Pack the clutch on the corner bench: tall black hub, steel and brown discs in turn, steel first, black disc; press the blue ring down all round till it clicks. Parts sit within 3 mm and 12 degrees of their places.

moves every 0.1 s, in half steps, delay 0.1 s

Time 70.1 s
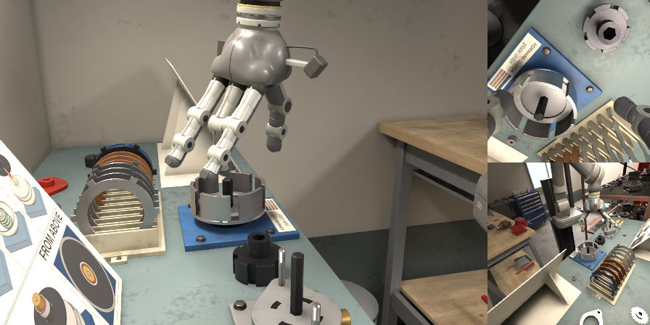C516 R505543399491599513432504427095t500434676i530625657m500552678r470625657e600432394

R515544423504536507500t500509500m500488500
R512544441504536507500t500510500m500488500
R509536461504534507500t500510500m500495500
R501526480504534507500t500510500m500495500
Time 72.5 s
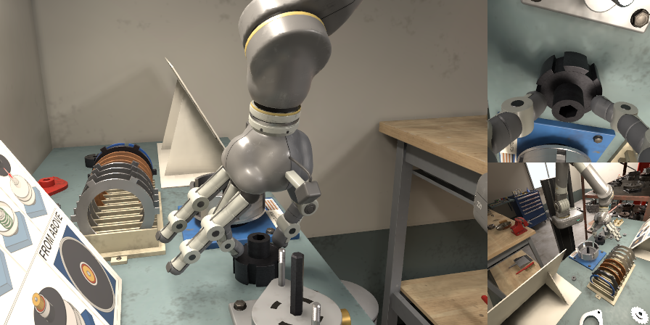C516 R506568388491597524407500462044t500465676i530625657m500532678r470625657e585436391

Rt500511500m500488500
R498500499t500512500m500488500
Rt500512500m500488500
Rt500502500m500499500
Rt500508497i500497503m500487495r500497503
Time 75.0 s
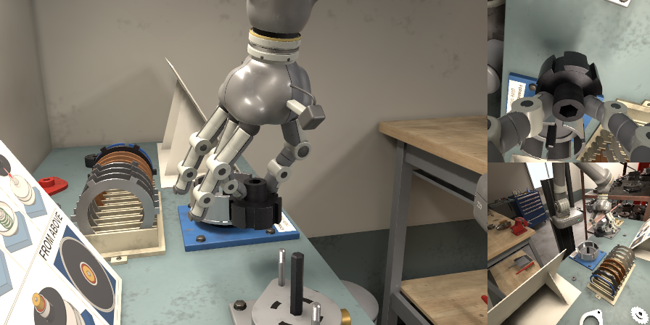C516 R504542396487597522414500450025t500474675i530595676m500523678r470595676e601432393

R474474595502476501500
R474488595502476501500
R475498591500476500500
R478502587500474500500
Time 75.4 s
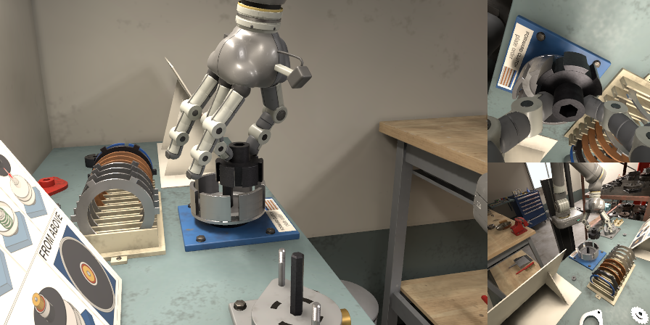C516 R498540415484597520423500436025t500474675i530595676m500523678r470595677e599432396

R483502570502476501500
R489498547501478502500
R496498522501482502500
R500494508502490501500
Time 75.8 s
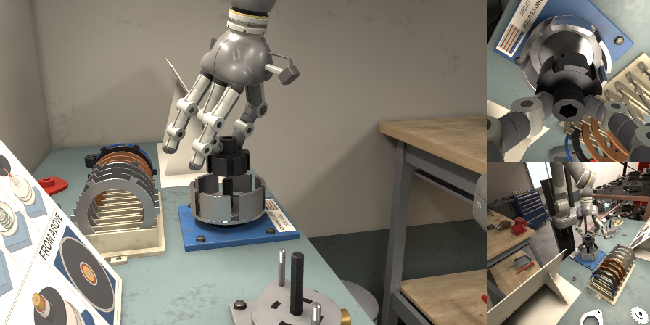C516 R495541429480597516436500424025t500474675i530595677m500523678r470595677e596433399

hold
hold
hold
hold
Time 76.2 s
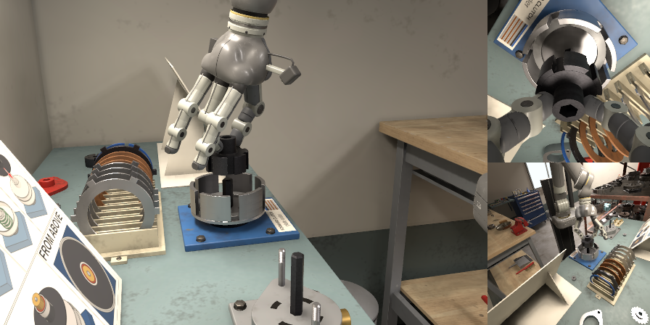C516 R494541429480597516438500422025t500474675i530595677m500523678r470595677e596433399

R502496499
R502500501498498499500
R502506501
R502512501498500499500
R502514501
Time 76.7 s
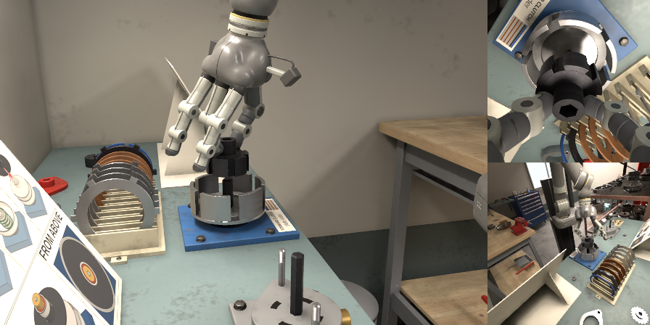C516 R495543429480597515438500421025t500474675i530595677m500523678r470595677e595433399

R500512500
R500506500
R502504499
R502508499
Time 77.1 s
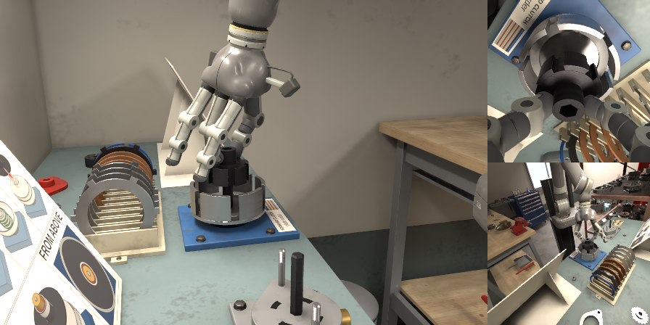C516 R495547429480597515438500421025t500474675i530595677m500523678r470595677e594434400

R500516500
R500528500
R502534499
R502532499
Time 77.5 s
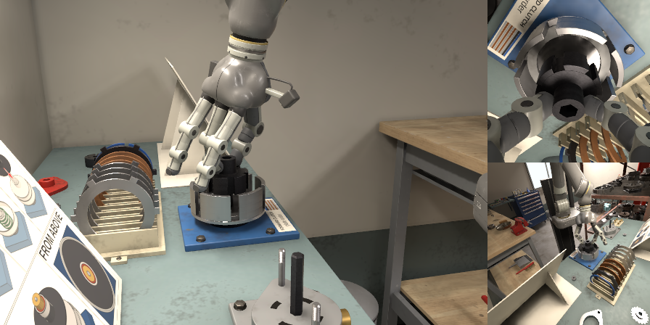C516 R494554429480597515438500421025t500474675i530595677m500523678r470595677e590435401

R502524499
R502512499
R502502499
hold
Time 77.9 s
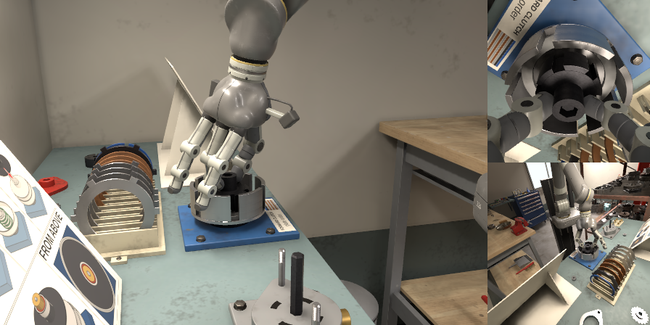C516 R494558429480597515438500421025t500474675i530595677m500523678r470595677e588435401

hold
R500498500t500517493m500472488
R500496500t500506498m500490497
R502492501t500499500m500501500
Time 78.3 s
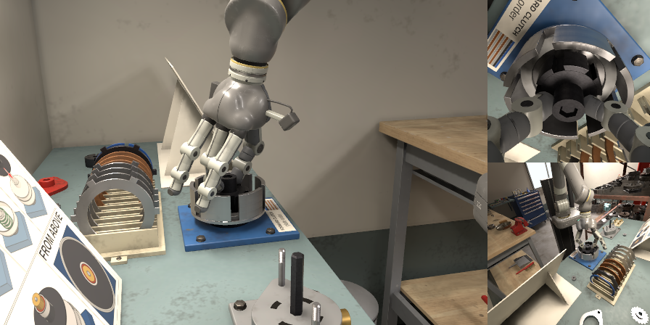C516 R494559429480597515438500421027t500473676i530595677m500523678r470595677e587436401

R502490501t500498500m500502500
Rt500497500m500503500
Rt500496500m500503500
Rt500493500i500515492m500508500r500515492
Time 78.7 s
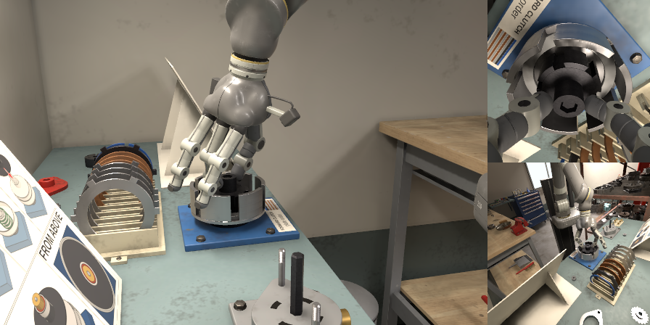C516 R494557429480597515438499421034t500470676i530595676m500527679r470595676e588435401

Rt500495500i500519489m500506500r500519489
Ri500519489r500519489
R501500498i500516489r500516489
R501492498t500499500i500512491r500512491
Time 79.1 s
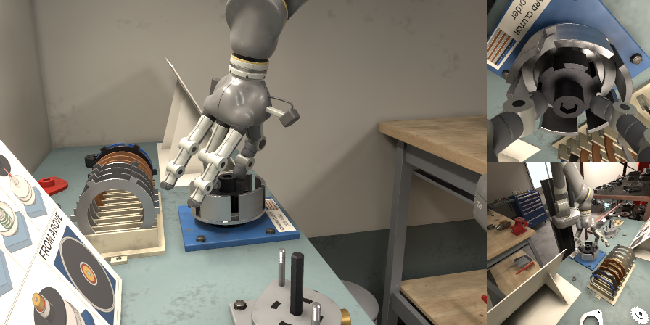C516 R495557429480597515438500421043t500466676i530616664m500532679r470616664e588435401

R500480500500502500500t500495500m500504499
R500458500499510502500t500487500i500504496m500513499r500504496
R497438497501518502500t500479500i500503497m500520500r500503497
R479428486504526501500t500474500i500503497m500526500r500503497
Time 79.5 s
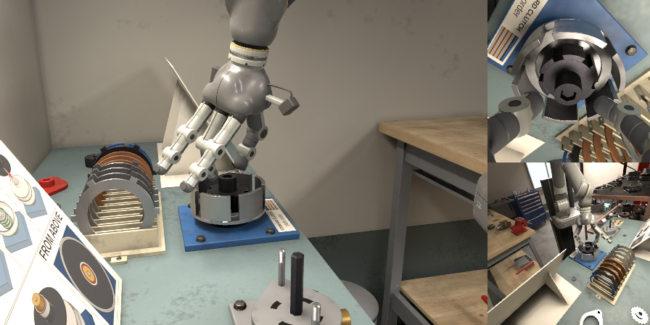C516 R494546429480596518431499428071t500452676i530621660m500547678r470621660e593434399

R458432472504532501500t500472500i500505496m500527500r500505496
R434448461504534501500t500473500m500528500
R418466451503532503500t500473500i500503497m500526500r500503497
R408484444505532504500
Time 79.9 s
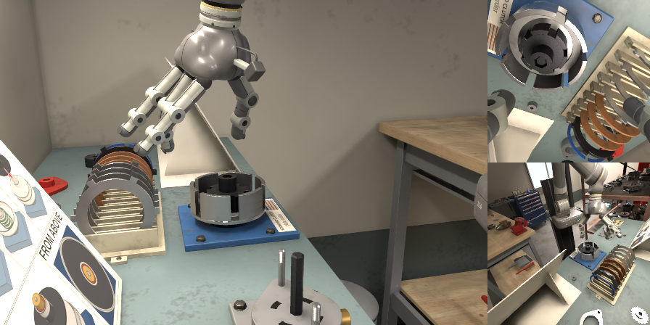C516 R481537421484596524416499445129t500425677i530625657m500577679r470625657e585436397

R406494441506532502500m500508499
R406500441503530503500t500494499
R409502446505530504500t500498499
R423500454505528504500
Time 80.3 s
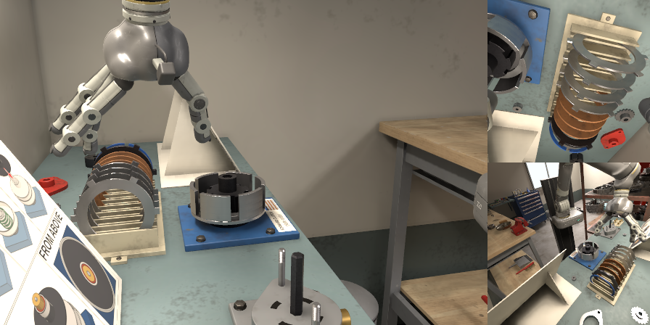C516 R459536407490594531404500471148t500414676i530625657m500585678r470625657e564447391

R440502463503522503500
R464508480501512502500t500499500
R485518494501504502500
R498538499
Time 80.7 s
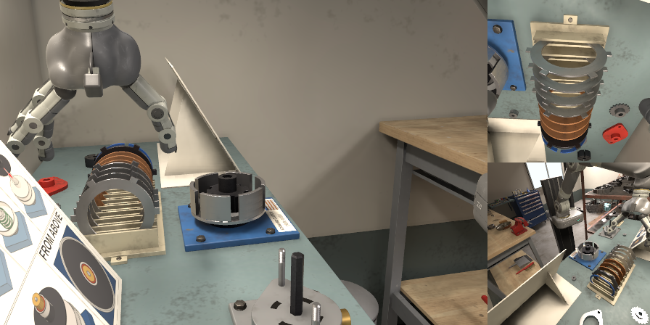C516 R452539403492594534402499479149t500413676i530625657m500585678r470625657e554454387

R500556500
R500560500
R500550500
R502530501
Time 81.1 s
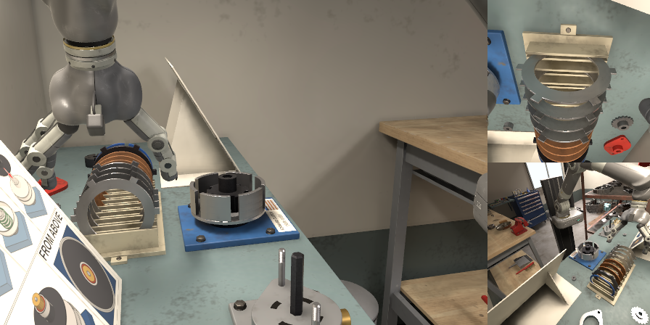C516 R452551402492594534402499479149t500413676i530625657m500585678r470625657e552456387

R502514501
R500504500
hold
R500500500
hold
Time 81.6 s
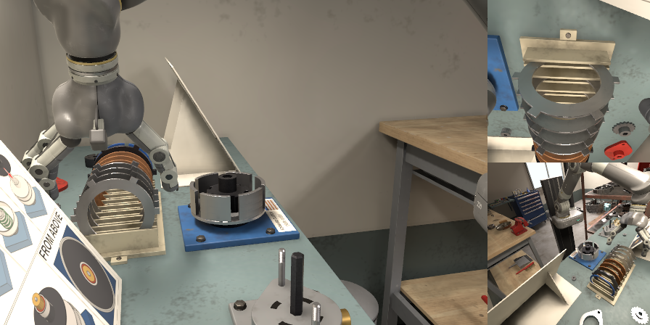C516 R452552403492594534402499479149t500413676i530625657m500585678r470625657e551456387

R500502500t500501500m500499500
R500514500t500505501i500498502m500493502r500498502
R502530501t500501500i500500501m500499500r500500501
R502542501498502499500t500505501i500498502m500493502r500498502
R502544501t500503499i500500499m500498499r500500499
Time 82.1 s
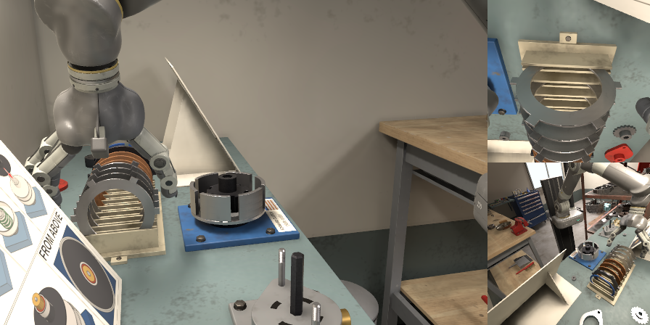C516 R452557402492594533402499479143t500415676i530625657m500581679r470625657e550458387

R502532501t500511499m500490499
R500516500m500491499
Rt500509500m500490500
Rt500497501i500505496m500498501r500505496
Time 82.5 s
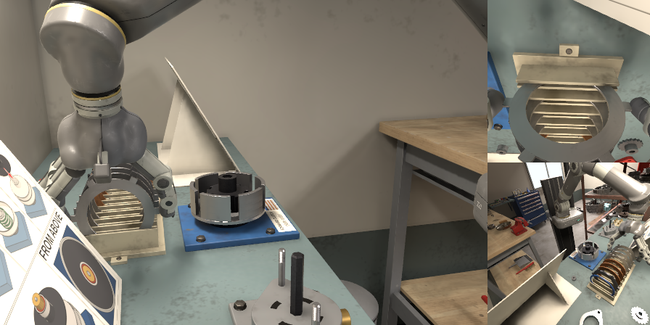C516 R452563403492594533402499479128t500423675i530619662m500574678r470619662e549459387

R500500500t500501502i500502498m500491502r500502498
Rt500506503i500498502m500485503r500498502
Rt500509502i500493505r500493505
Rt500513502i500493506m500484501r500493506
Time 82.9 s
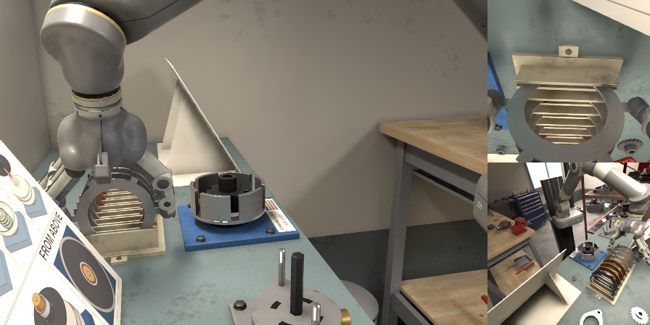C516 R452562402492594533402499479126t500421677i530617664m500571679r470617664e549459387

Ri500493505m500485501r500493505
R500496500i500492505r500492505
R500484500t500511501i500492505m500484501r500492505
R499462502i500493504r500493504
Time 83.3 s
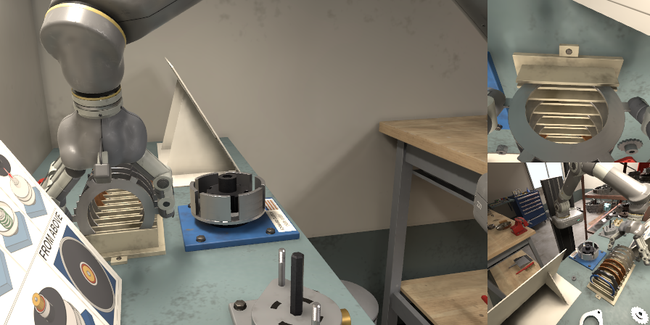C516 R452560402492594533402499479126t500423676i530606671m500572679r470606671e549459387

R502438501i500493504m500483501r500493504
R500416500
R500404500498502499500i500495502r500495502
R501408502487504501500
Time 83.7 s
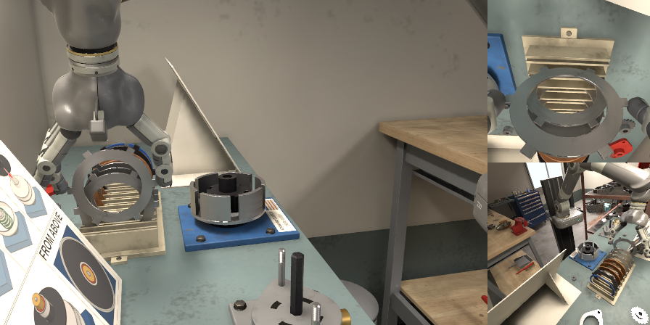C516 R452541402492595531402498480103t500431677i530599674m500558679r470599674e553455388

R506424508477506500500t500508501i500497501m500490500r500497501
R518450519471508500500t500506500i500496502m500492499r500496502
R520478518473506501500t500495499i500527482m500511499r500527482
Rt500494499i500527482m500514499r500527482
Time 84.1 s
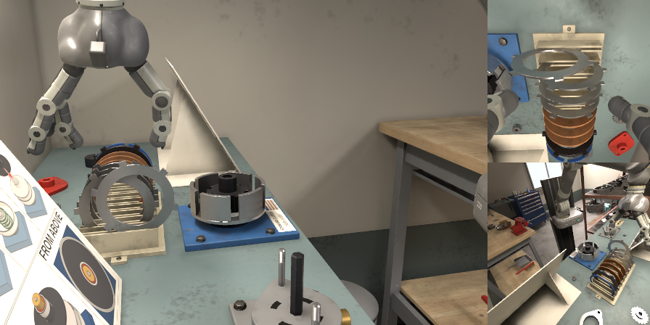C516 R456532405492599513401494485100t500434677i530610668m500557679r470610668e559450395

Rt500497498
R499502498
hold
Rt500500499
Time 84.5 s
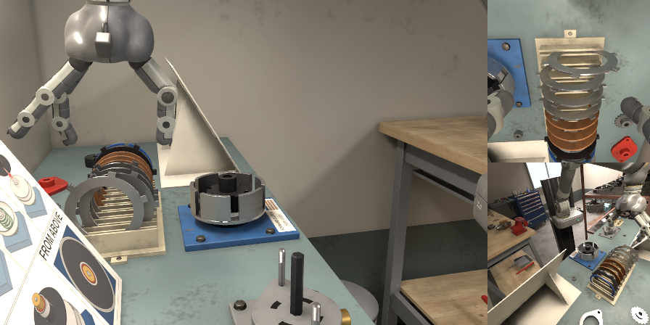C516 R455532405492599513401494485110t500432676i530624657m500565678r470624657e559450395

hold
Rt500499500
R501500498t500493500m500507500
R499500498502500501500t500485500m500516500
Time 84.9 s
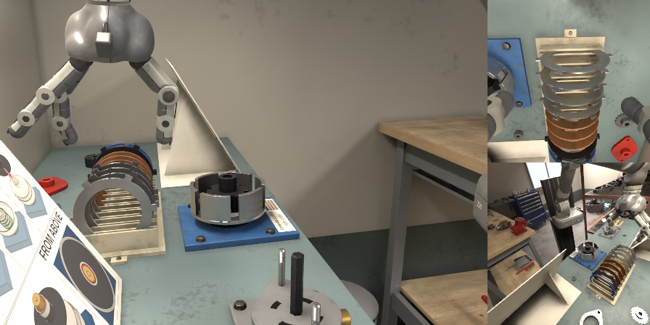C516 R455532405492599513401494485117t500429676i530624657m500569678r470624657e559450395

R497502495506498502500t500484501m500518500
R496506493512496503500
R494516492515496504500t500492500
R494532492515496504500
